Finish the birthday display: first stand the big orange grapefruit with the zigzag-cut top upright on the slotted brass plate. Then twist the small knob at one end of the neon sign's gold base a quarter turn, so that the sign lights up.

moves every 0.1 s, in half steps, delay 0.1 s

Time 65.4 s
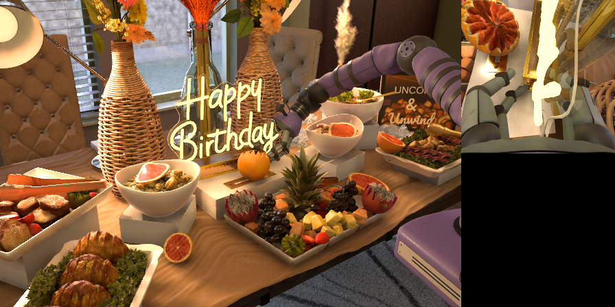C524 R521638569431565468445481581045t518456647i518516647m482509645r482467648e610561536

hold
Ri500500501m500500501
hold
Rr500501500
Rm500499500
hold
R496518501
R496510501
R496500499
R494490500
R492484501
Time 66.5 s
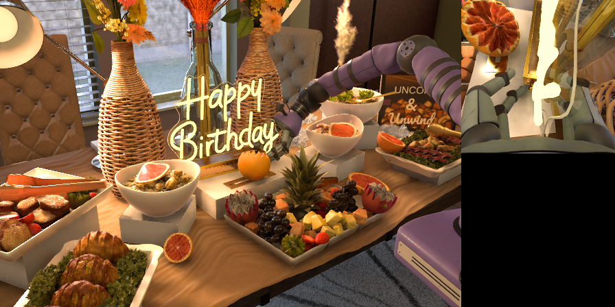C524 R521638569432565468444482581045t518456647i518517647m482510646r482470648e610560536

R494490502
hold
hold
hold
Ri500498499m500495498r500510499
Rr500509500
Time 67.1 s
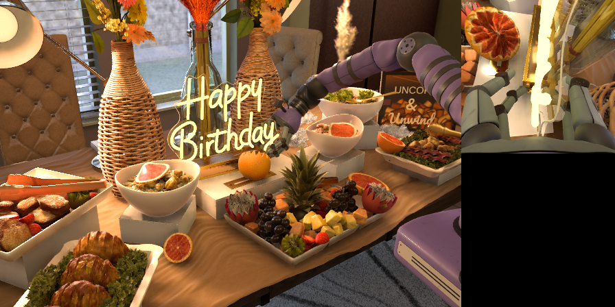C524 R521635568432566467444483581045t518456647i518516648m482509646r482471648e610559535

Rm500495498r500509500
Rm500493498r500508500
Rm500491497r500508500
Rm500491497r500508500
Rm500490496r500509499
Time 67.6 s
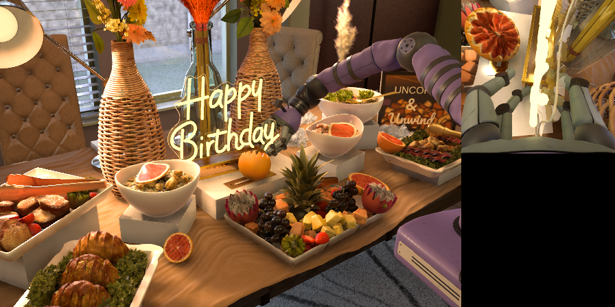C524 R521635568432566467444483581044t518456647i518515647m482506645r482480650e610559535

Rm500489495
Rm500488494
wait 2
R497516503
R497524503
R497524503m500498499
Rm500497498r500505499
Rm500495497
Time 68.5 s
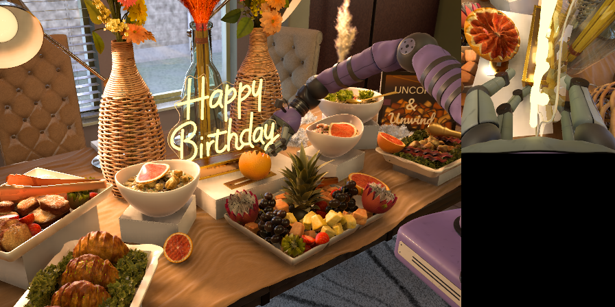C524 R521635568432566467444483581044t518456647i518515647m482507645r482481649e610559535

Ri500498500m500492496
Ri500497499m500489495
R496526506m500488494
R496530506
R497530505
Ri500500501m500497500
Rm500496500
Rm500494500
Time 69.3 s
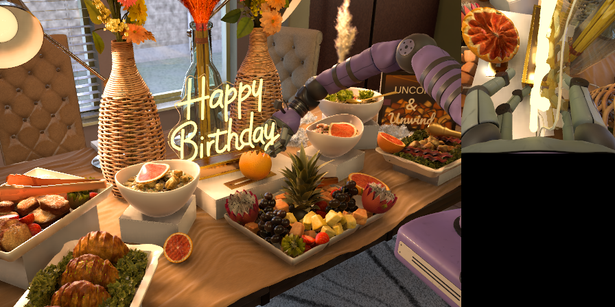C524 R520636568432565467444483581043t518456647i518515647m482506644r482480649e609560535

R501528508i500499499m500492499r500502500
R501532508i500498498m500490498
R501538508m500489496
hold
Ri500499500
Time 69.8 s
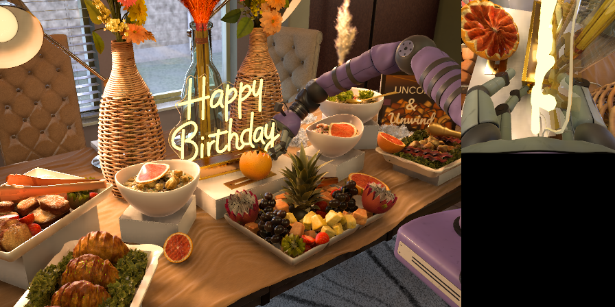C524 R521638568432565467444483581044t518456647i518515646m482507647r482475650e609561536

Rr500505499
R497522505
Ri500501500m500500501r500492500
Rr500489500
Ri500501500r500487501
Rm500499499r500485501
Ri500500501r500488501
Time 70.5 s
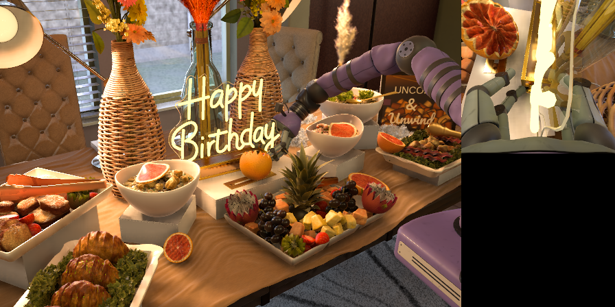C524 R521638568431565467444482581044t518456647i518515645m482507647r482466650e610561536

Rm500500499r500492501
Rr500494502
Rr500497502
Rr500499502
Rr500500501
hold
Rr500501500
Rr500501499
hold
R494510502
R496500501i500501501m500501500r500499501
R496492506t500498500i500502500m500502500r500498501
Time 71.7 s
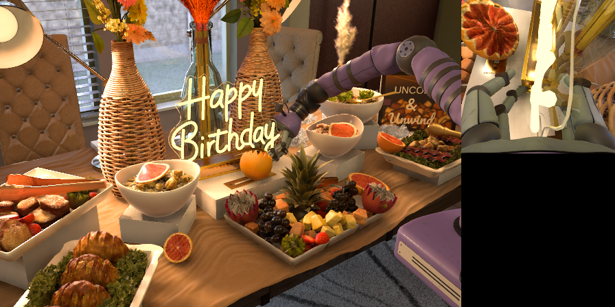C524 R521638568432565467444482581044t518456647i518516645m482507647r482468650e610561536

R499484511t500497500i500503500m500503500r500497500
R504482513t500495500i500509500m500508500r500496498
R511480513t500491500i500519501m500518500r500490497
R523470518t500493500i500521501m500522500r500491497
R533456523t500497500m500523500r500494498
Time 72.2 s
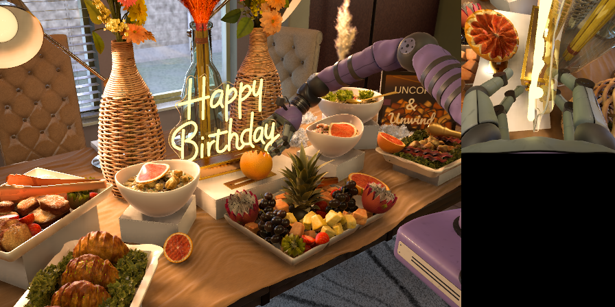C524 R522633570432566467444483581058t518450647i518524646m482515647r482464649e611558535

R540448525t500502500i500509500m500518500r500499499
R542446526t500504500r500501499
R546446525t500505500
R546446519t500505500
R545450509t500505500
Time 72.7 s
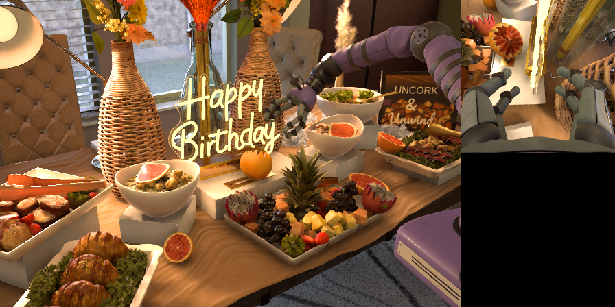C524 R534618576432566468444482581074t518450647i518540647m482539647r482459647e617551533

R544456499t500504500
R532468496t500504500
R520482496t500504500
R506494500t500504500
hold
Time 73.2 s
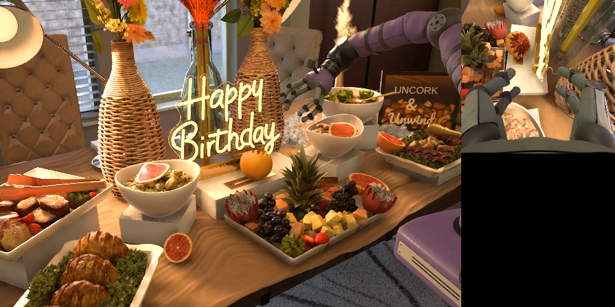C524 R545607576432566468444482581068t518456647i518540647m482540647r482459647e624543529

hold
hold
hold
hold
hold
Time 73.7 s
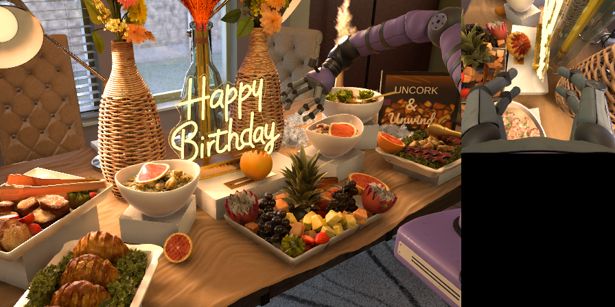C524 R545606576432566467444483581065t518459647i518540647m482540647r482459647e625543529

hold
hold
hold
hold
hold
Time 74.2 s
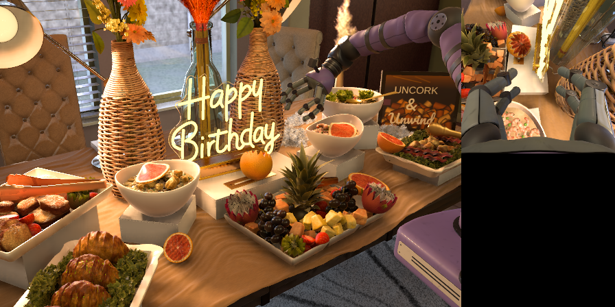C524 R545606576432566467444483581065t518459647i518540647m482540647r482459647e624543529

done
